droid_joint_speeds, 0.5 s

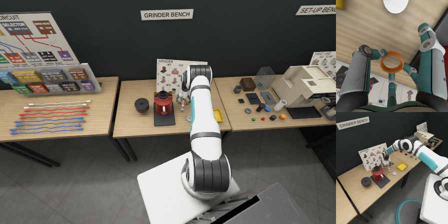R joints 25 74 64 0 42 -61, 651 -275 72, -1 0 -100, 80 60 0, 53, tips 0 -34 146, 89 -29 145, 20 28 146, -21 28 147, -90 -29 145. Torso joints 831. Base. Camera 10 155 1007, 52 -24 -82, -41 -91 0

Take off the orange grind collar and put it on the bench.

[0.01, 0.26, -0.23, 0.01, -0.03, -0.11, 0.76, 0.000, -0.015, 0.005, 0.000, 0.000, 0.000, 0.009, 0.012, 0.004, -0.008, 0.010, 0.003, 0.000, 0.000, 0.000, 0.000, 0.000, 0.000, 0.000]
